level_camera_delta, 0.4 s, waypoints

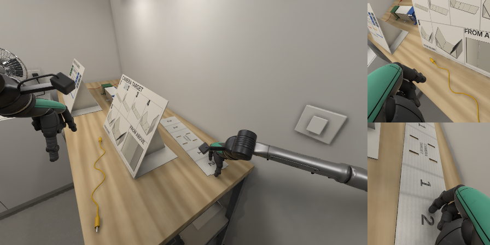R 130 440 419, -5 100 2, -13 -3 99, 41, tips 15 9 124, 15 88 125, 6 44 74, -10 40 66, -21 39 60. L -297 247 310, 0 100 0, 23 0 -97, 72, tips 15 12 123, 15 -106 124, 6 -44 75, -10 -40 66, -22 -39 59. Base. Camera 455, 2 51 86, 100 -3 0

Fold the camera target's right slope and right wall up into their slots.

R508508472497504500487t500498500i501490501m500500499r500500500l501500500 L500500501500500500499t500500500i500500500m500500500r500499500l500500500 B500500500
